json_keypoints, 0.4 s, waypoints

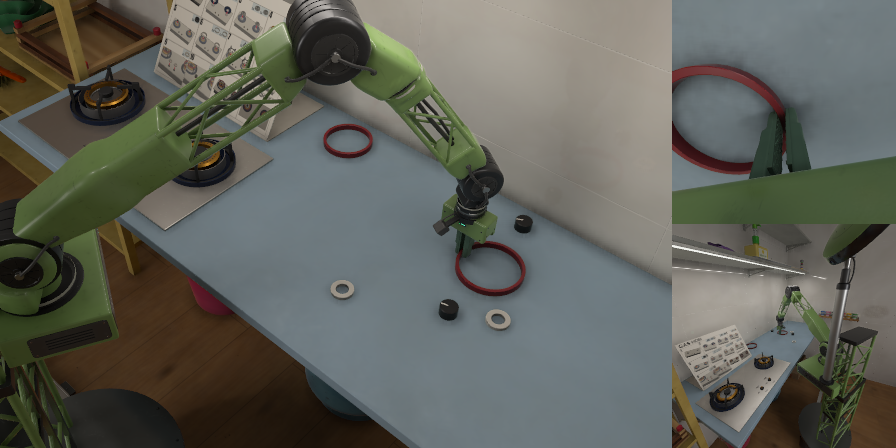R 941 -134 864, 0 0 -100, -46 89 0, 7. Base. Camera 268 -1109 2077, 25 67 -70, 94 -35 0
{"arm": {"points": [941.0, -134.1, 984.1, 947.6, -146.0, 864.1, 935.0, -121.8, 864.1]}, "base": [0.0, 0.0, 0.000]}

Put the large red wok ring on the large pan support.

{"arm": {"points": [935.0, -125.7, 1057.9, 938.9, -134.8, 937.9, 930.3, -116.6, 937.9]}, "base": [-0.1, 0.1, 0.000]}
